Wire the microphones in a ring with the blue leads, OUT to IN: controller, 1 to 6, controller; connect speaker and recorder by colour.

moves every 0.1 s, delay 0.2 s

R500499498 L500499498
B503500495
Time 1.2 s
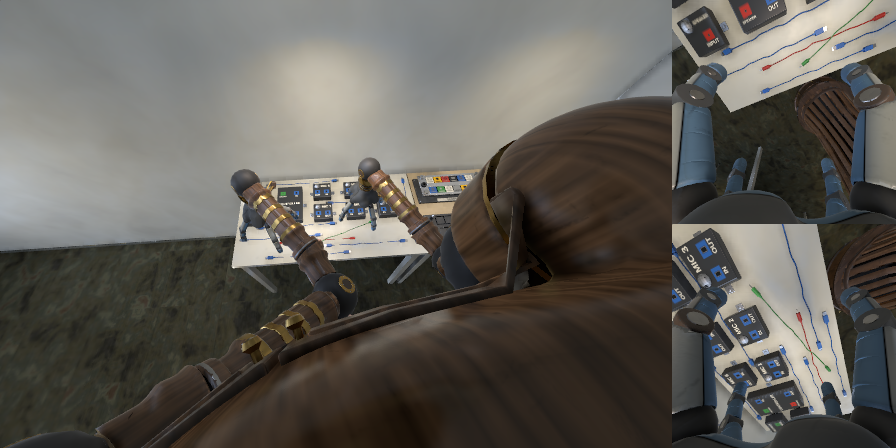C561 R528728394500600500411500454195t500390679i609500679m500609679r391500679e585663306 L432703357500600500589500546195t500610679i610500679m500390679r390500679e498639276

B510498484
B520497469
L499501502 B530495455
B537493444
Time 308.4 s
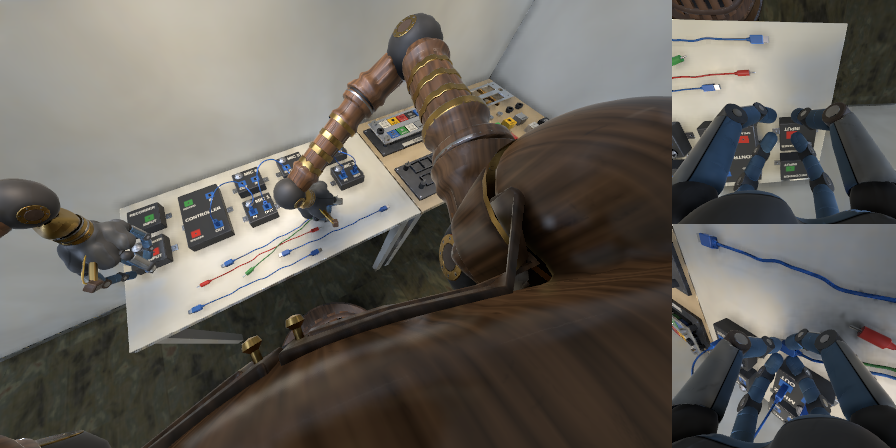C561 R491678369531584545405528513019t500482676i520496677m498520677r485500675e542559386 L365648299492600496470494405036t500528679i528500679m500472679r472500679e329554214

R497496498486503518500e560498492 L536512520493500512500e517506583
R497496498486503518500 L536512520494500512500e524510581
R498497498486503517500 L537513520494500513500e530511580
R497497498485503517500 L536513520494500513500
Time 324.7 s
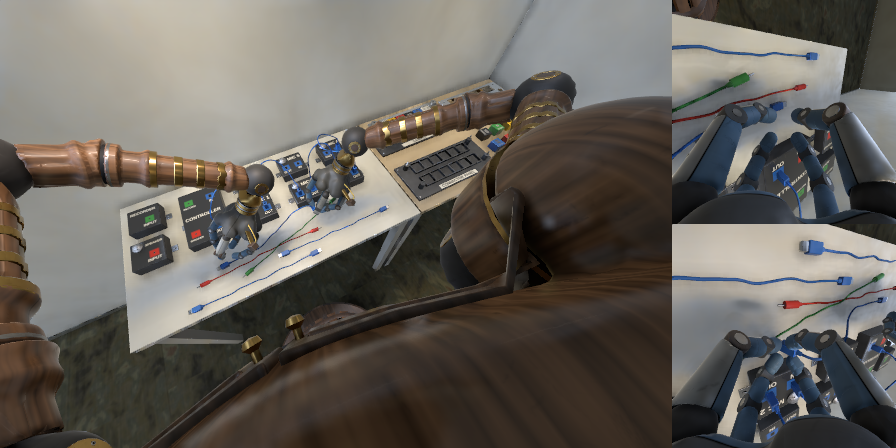C561 R482676364457587478413465534019t500482676i520496677m498520677r485500675e609575367 L411670319448576461486448416036t500528679i528500679m500472679r472500679e369561305

hold
hold
hold
hold
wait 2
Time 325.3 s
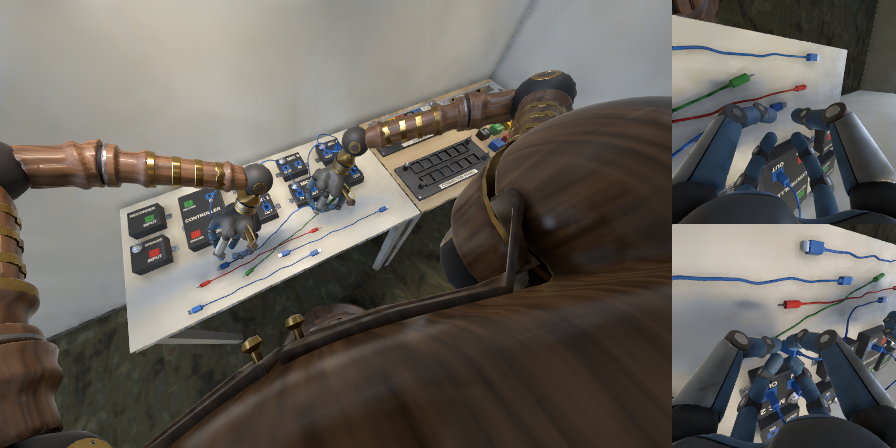C561 R482676364457587478413465534019t500482676i520496677m498520677r485500675e608575367 L411669318449576460487447416036t500528679i528500679m500472679r472500679e368561305

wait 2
L497504496
L493510493
L488518490
L485523488
L485523488
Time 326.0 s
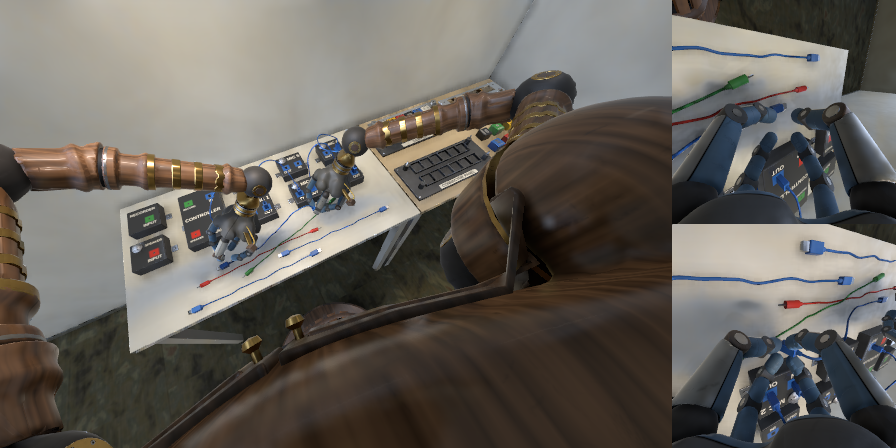C561 R482676364457587478413465534019t500482676i520496677m498520677r485500675e608575367 L410672317449576460487447416036t500528679i528500679m500472679r472500679e368562304

L487520489e496509496
L492514493
L496508496t500497500i497500500m500503500r504500500
L498503498t500491500i491500500m500509500r509500500
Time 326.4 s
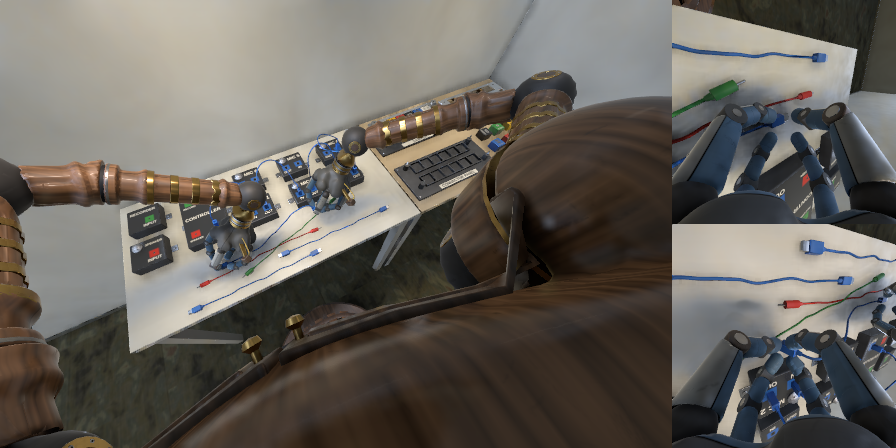C561 R482676364457587478413465534019t500482676i520496677m498520677r485500675e609575367 L404680313449576460487447416036t500528679i528500679m500472679r472500679e365567301

L498502498t500492500i493500500m500505501r507500500
L499502498t500496498i493500497m500505498r507500497
L500502498t500498497i493499495m501505496r506500495
Li494499496r505500496
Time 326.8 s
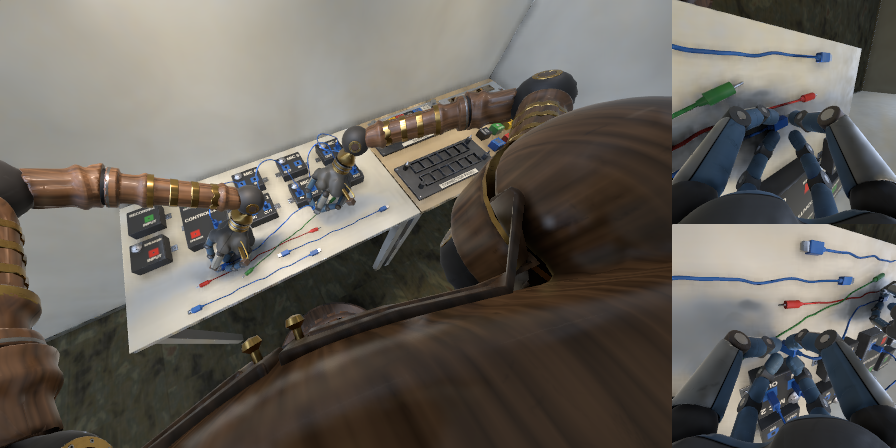C561 R482675364457587478413465534019t500482676i520496677m498520677r485500675e608575367 L402683312449576460487447416023t500521679i523501680m499478679r478500680e364568301

L500501499
L499500499m502504498
L499499499
L500495499
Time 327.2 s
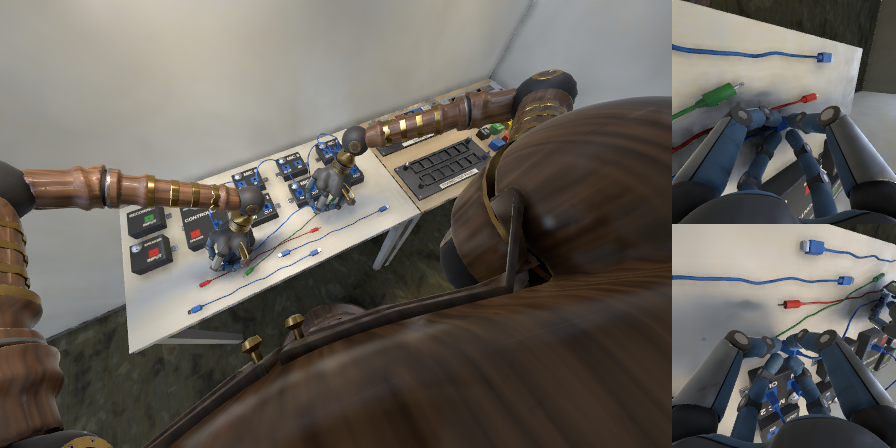C561 R482675364457587478413465534019t500482676i520496677m498520677r485500675e608575367 L403684312449576460487447416019t500519676i520502677m498480677r484500675e364569301

L500491499
L500490498
L500492498
L499495499
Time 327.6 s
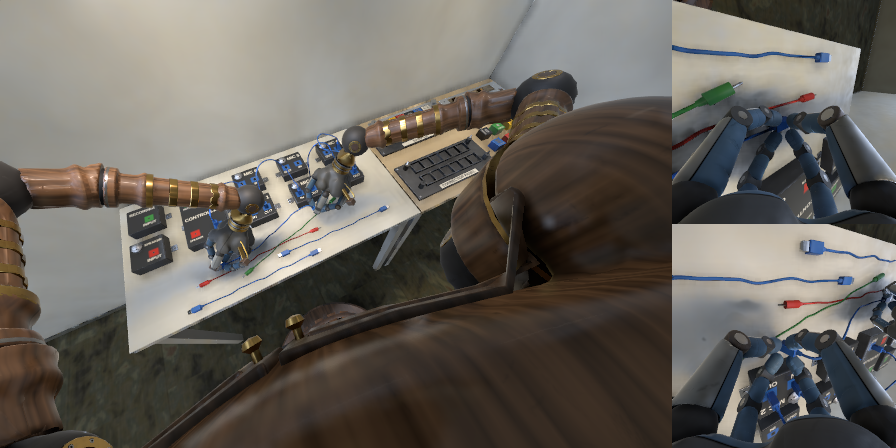C561 R482675364457587478413465534019t500482676i520496677m498520677r485500675e608575367 L403682312449576460487447416019t500519676i520502677m497480677r484500675e364567300

hold
hold
hold
hold
